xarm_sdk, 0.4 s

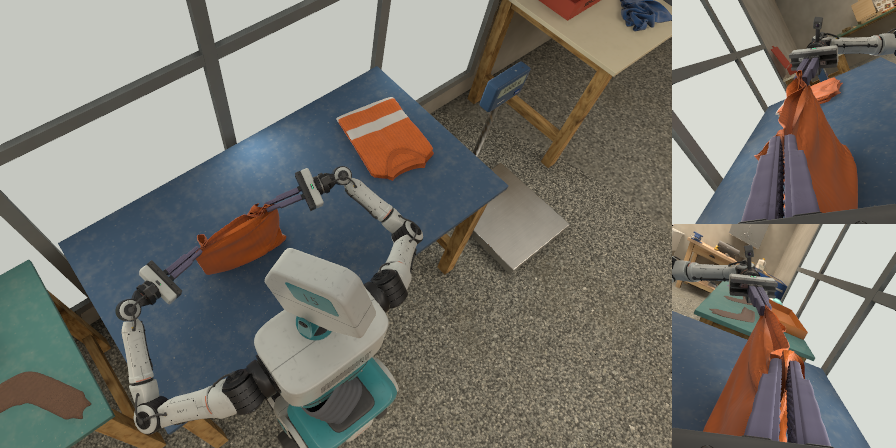R 514 -131 242, 21 97 -11, 93 -17 32, 7. L 509 139 236, 25 -96 -11, -92 -21 -32, 3. Base. Camera -295 249 1684, 38 -31 -87, -60 -80 3
right.set_servo_cartesian([513.6, -130.9, 241.7, 109.2, -70.1, 149.5])
right.set_gripper_position(46)
left.set_servo_cartesian([509.1, 138.6, 235.7, -109.2, -70.1, -147.1])
left.set_gripper_position(21)
base.move(0.0, 0.0, 0.0)

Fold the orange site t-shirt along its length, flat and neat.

right.set_servo_cartesian([490.5, -131.6, 214.7, 106.8, -63.8, 154.5])
left.set_servo_cartesian([486.4, 138.0, 209.6, -106.9, -63.6, -151.8])
left.set_gripper_position(8)
base.move(-0.3, 0.0, 0.0)
